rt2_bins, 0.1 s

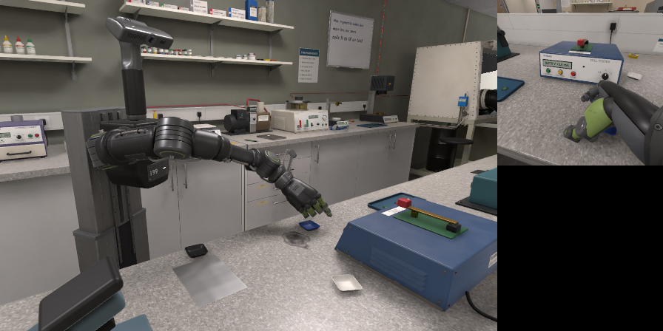R 651 74 46, 42 48 -76, 73 -68 -2, 43, tips 16 10 114, 17 90 112, 6 50 71, -12 46 64, -26 44 58. Camera 736 -793 406, -33 91 -26, 94 35 0

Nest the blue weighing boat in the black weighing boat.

0 125 123 130 128 128 128 122 128 128 128 128 128 128 128 128 128 128 128 128 128 128 128
